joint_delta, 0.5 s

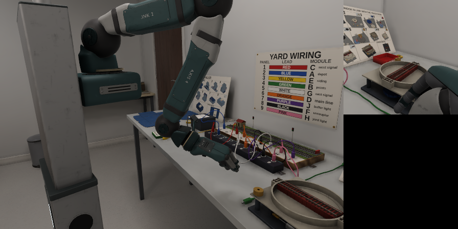R joints 54 73 135 -86 44, 317 -293 90, 60 -11 -79, 3 -99 16, 6, tips 15 32 125, 15 62 126, 6 44 74. Torso joints 812. Base. Camera -174 -684 417, 56 79 -24, 81 -59 -4

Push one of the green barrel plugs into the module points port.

R600565429524647501t501501500i500500500m500500500 B500500500
